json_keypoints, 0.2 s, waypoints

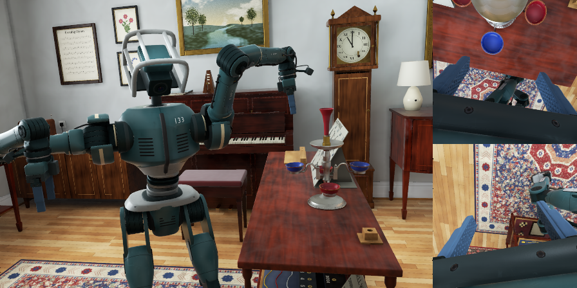R 300 -378 246, 0 0 -100, -99 14 0, 89. L 116 517 406, 6 11 -99, 87 -49 0, 99. Base. Camera 1395 -190 592, -94 28 -21, 30 95 -6
{"right": {"points": [300.8, -377.5, 365.6, 354.6, -385.3, 245.4, 246.2, -369.7, 245.8]}, "left": {"points": [108.1, 503.8, 525.4, 167.4, 488.5, 406.3, 63.9, 546.5, 406.5]}, "base": [0.0, 0.0, 0.000]}

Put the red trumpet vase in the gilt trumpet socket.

{"right": {"points": [300.9, -377.6, 365.7, 354.7, -385.4, 245.5, 246.3, -369.8, 245.9]}, "left": {"points": [103.0, 480.3, 512.5, 162.0, 464.4, 393.4, 58.6, 522.5, 393.5]}}
